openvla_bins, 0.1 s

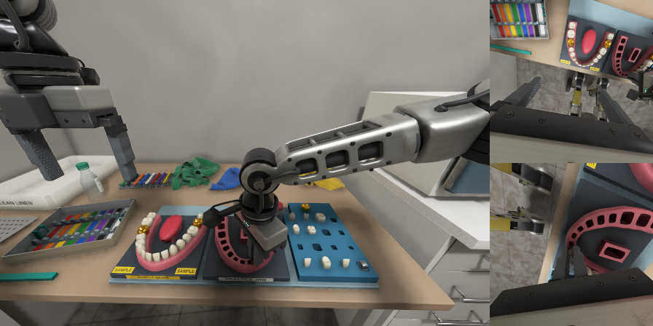R 24 200 353, 0 90 44, -52 -38 77, 9. L -241 13 254, 0 90 43, 100 0 -1, 110. Base. Camera 395, 0 -90 -43

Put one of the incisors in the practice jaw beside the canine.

128 124 126 128 128 128 44 128 128 128 128 128 128 255 128 128 128
